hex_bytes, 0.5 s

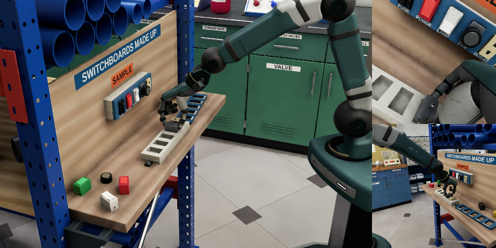R -49 643 1228, -8 98 -20, -91 1 42, 22, tips 15 21 124, 14 70 124, 6 45 63. Base. Camera 1551, 0 47 89, 100 1 0

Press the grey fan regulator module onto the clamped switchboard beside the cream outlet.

7E37FD87B800800800EE77E973F84C7E68A784B800800800800800800
